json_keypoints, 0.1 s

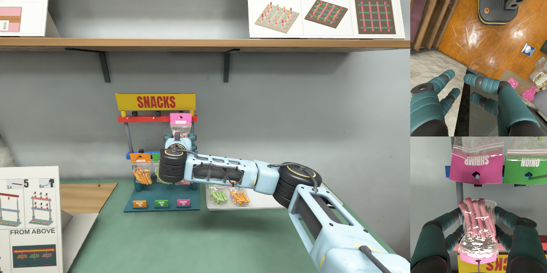R 652 -297 279, 84 -52 -15, 53 85 0, 43, tips 18 -29 131, 19 30 132, -19 29 131, -19 -29 131. L 301 523 207, -10 -1 -100, -100 1 10, 18, tips 19 -15 116, 19 -49 131, -19 -43 131, -19 -7 118. Base. Head -34 24. Camera 130 -50 549, 76 -51 -41, -56 -83 0
{"right": {"points": [551.1, -234.5, 297.9, 635.1, -323.9, 279.5, 668.3, -270.7, 279.4], "thumb": [18.4, -28.9, 131.3], "index": [18.6, 30.1, 131.6], "middle": [-18.6, 28.8, 131.3], "ring": [-18.6, -28.7, 131.3]}, "left": {"points": [312.5, 523.9, 326.3, 281.9, 522.9, 208.7, 319.9, 522.5, 205.0], "thumb": [18.6, -14.5, 115.8], "index": [18.6, -48.8, 131.3], "middle": [-18.6, -42.5, 131.0], "ring": [-18.6, -7.4, 118.2]}, "base": [0.0, 0.0, 0.000], "head": [-0.594, 0.420]}

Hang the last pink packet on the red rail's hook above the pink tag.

{"right": {"points": [561.4, -241.1, 295.1, 646.3, -329.4, 278.0, 678.1, -278.5, 278.3], "thumb": [18.4, -28.0, 131.2], "index": [18.6, 28.1, 131.3], "middle": [-18.6, 28.1, 131.3], "ring": [-18.6, -28.4, 132.0]}, "left": {"points": [312.2, 523.9, 326.2, 281.6, 522.9, 208.6, 319.5, 522.5, 204.9], "thumb": [18.6, -14.3, 116.5], "index": [18.6, -48.4, 131.7], "middle": [-18.6, -42.9, 131.7], "ring": [-18.6, -7.3, 118.2]}, "head": [-0.592, 0.421]}
